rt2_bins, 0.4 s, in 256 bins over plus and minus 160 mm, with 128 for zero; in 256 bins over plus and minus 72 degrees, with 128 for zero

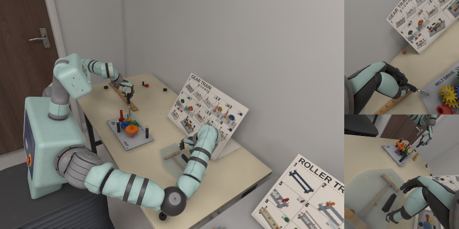R 565 -239 67, 0 -1 -100, 0 100 -1, 64, tips 13 1 105, 18 78 105, 3 78 105. L 483 208 153, 1 0 -100, -99 -11 -1, 8, tips 13 -29 104, 20 -49 105, 5 -50 105. Base. Camera 58 -768 807, 49 65 -59, 82 -56 7

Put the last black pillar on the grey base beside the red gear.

0 128 128 128 128 128 128 52 128 128 128 128 128 128 128 128 128 127 128 124 128 128 128 255 127 131 129 129 127 129 128 127 129 128 128 128
